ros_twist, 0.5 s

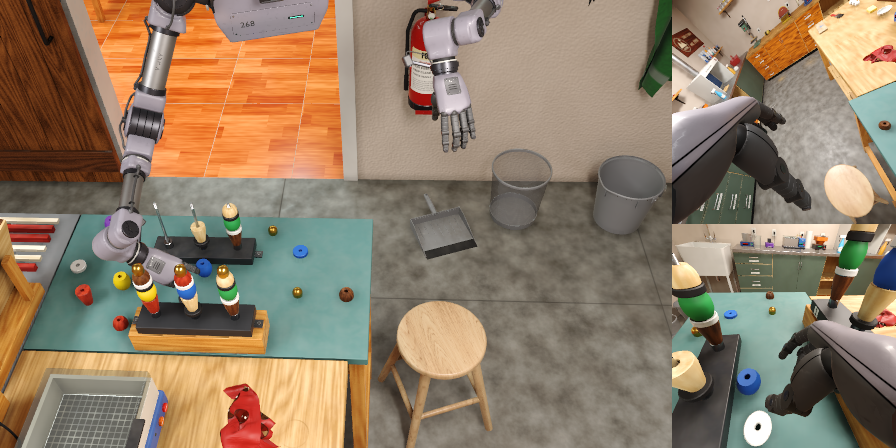R 395 -344 89, -40 30 -86, 67 74 -5, 36, tips 15 11 124, 24 81 125, 5 43 74, -11 40 66, -27 38 60. L 418 341 434, 0 0 -100, -100 0 0, 96, tips 15 12 123, 26 -105 124, 5 -106 125, -16 -106 122, -40 -102 103. Base. Camera 1607 -119 1482, -67 11 -73, 21 98 -5

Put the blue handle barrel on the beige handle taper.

right_twist: {linear: {x: -0.019, y: 0.040, z: -0.023}, angular: {x: 0.00, y: -0.01, z: 0.39}}
right_gripper: {position: 0.036}
right_thumb: {thumb_x: 0.000, thumb_y: 0.000, thumb_z: 0.000}
right_index: {index_x: 0.000, index_y: 0.000, index_z: 0.000}
right_middle: {middle_x: 0.000, middle_y: 0.000, middle_z: 0.000}
right_ring: {ring_x: 0.000, ring_y: 0.000, ring_z: 0.000}
right_little: {little_x: 0.000, little_y: 0.000, little_z: 0.000}
left_twist: {linear: {x: 0.000, y: 0.000, z: 0.000}, angular: {x: 0.00, y: 0.00, z: 0.00}}
left_gripper: {position: 0.096}
left_thumb: {thumb_x: 0.000, thumb_y: 0.000, thumb_z: 0.000}
left_index: {index_x: 0.000, index_y: 0.000, index_z: 0.000}
left_middle: {middle_x: 0.000, middle_y: 0.000, middle_z: 0.000}
left_ring: {ring_x: 0.000, ring_y: 0.000, ring_z: 0.000}
left_little: {little_x: 0.000, little_y: 0.000, little_z: 0.000}
cmd_vel: {linear: {x: 0.000, y: 0.000}, angular: {z: 0.000}}
